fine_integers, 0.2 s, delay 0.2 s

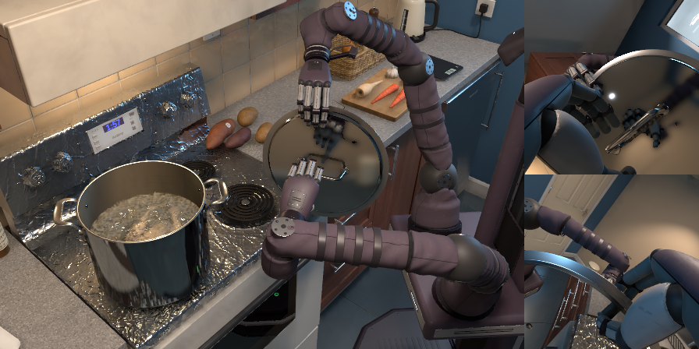R 473 4 432, 6 39 -92, 13 91 40, 0, tips 16 39 138, 21 51 141, 5 49 140, -12 46 137, -28 46 120. L 503 111 319, -20 -87 -46, 29 39 -87, 49, tips 15 -10 139, 21 -74 141, 4 -74 140, -12 -75 136, -27 -78 121. Camera 655 1115 1130, -3 -79 -61, -100 5 -1
47261,426,43231,2212,30348,6324,0,1629,3946,13850,2112,5100,14082,456,4858,13985,-1226,4602,13657,-2756,4642,12021,50255,11055,31887,-5610,-26051,16285,4947,1482,-959,13935,2093,-7391,14056,416,-7420,14005,-1245,-7515,13607,-2722,-7798,12084

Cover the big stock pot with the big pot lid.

47225,394,43429,2222,30357,6392,24,1130,7047,12250,1812,2400,12382,456,4058,13485,-1210,4339,13488,-2580,4572,11931,48678,8688,32293,-5592,-25288,15587,3819,1479,-1294,13934,2091,-6501,14053,418,-6799,14005,-1243,-6631,13603,-2720,-6923,12084
